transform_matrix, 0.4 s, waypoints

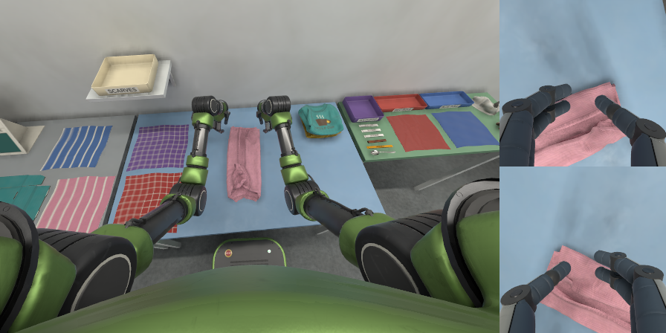R 701 -103 855, 14 -2 -99, -88 -46 -12, 29, tips 0 -24 146, 12 23 147, -12 23 147. L 709 105 855, 15 1 -99, 84 -54 12, 29, tips 0 24 145, 12 -22 147, -12 -23 146. Base. Camera 99 -3 1539, 47 -2 -88, -4 -100 0
right matrix: 0.449 -0.882 0.145 0.701 -0.890 -0.456 -0.018 -0.103 0.082 -0.121 -0.989 0.855; gripper: 0.029; thumb: 0.000 -0.024 0.146; index: 0.012 0.023 0.147; middle: -0.012 0.023 0.147
left matrix: 0.530 0.835 0.148 0.709 0.844 -0.536 0.006 0.105 0.084 0.122 -0.989 0.855; gripper: 0.029; thumb: 0.000 0.024 0.145; index: 0.012 -0.022 0.147; middle: -0.012 -0.023 0.146
base: 0.000 0.000 0.000

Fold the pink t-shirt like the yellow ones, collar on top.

right matrix: 0.406 -0.910 -0.081 0.746 -0.914 -0.404 -0.041 -0.067 0.005 0.090 -0.996 0.815; gripper: 0.028; thumb: 0.000 -0.023 0.146; middle: -0.012 0.022 0.147
left matrix: 0.434 0.897 -0.079 0.756 0.901 -0.432 0.047 0.059 0.008 -0.091 -0.996 0.814; gripper: 0.028; thumb: 0.000 0.023 0.146; middle: -0.012 -0.022 0.147
